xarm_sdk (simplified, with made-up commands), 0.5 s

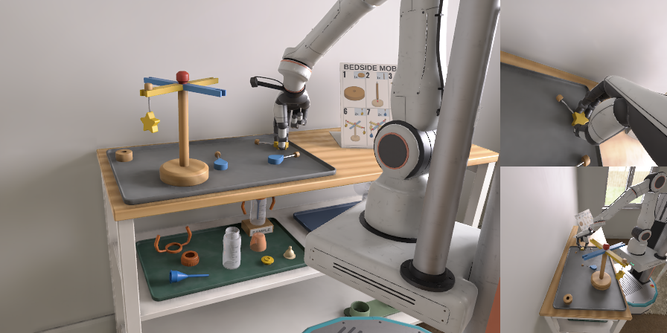R 562 -179 31, 0 0 -100, 64 -77 0, 22, tips 20 40 177, 34 82 179, 8 85 177, -14 57 86, -30 57 77. Camera -208 819 431, 62 -69 -36, -73 -68 4
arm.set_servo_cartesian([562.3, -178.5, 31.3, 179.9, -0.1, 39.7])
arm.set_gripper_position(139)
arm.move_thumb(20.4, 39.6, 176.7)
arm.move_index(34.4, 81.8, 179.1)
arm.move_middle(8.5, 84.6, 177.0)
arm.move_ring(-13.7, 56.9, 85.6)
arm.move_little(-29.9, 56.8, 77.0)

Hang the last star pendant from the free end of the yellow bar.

arm.set_servo_cartesian([566.7, -154.2, 69.1, 183.0, -6.8, 44.6])
arm.set_gripper_position(44)
arm.move_thumb(22.4, 49.7, 174.8)
arm.move_index(32.5, 72.6, 176.1)
arm.move_middle(8.7, 83.6, 176.2)
arm.move_ring(-14.6, 58.4, 80.3)
arm.move_little(-30.2, 58.4, 72.9)
